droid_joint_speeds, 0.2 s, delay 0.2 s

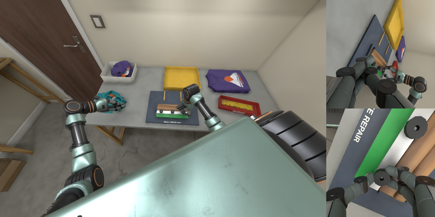R joints 0 22 102 22 -101 -1, 419 -343 856, 0 0 -100, 100 10 0, 15, tips 0 -17 144, 12 15 146, -12 16 146. L joints 22 0 84 58 -88 110, 573 36 1008, 18 -85 -50, 10 -49 87, 0, tips 0 -27 140, 12 -19 155, -12 -17 153. Torso joints 806. Base. Camera 117 -30 1554, 48 -22 -85, -42 -91 0

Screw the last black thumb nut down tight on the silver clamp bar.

[0.02, -0.02, -0.02, -0.02, -0.01, 2.14, 1.00, 0.000, 0.000, 0.000, 0.000, 0.000, 0.000, 0.000, 0.000, 0.000, 0.00, 0.00, 0.00, 0.00, 0.00, 0.00, 1.00, 0.000, 0.000, 0.000, 0.000, 0.002, -0.006, 0.000, 0.001, 0.005, 0.000, 0.000, 0.000, 0.00]
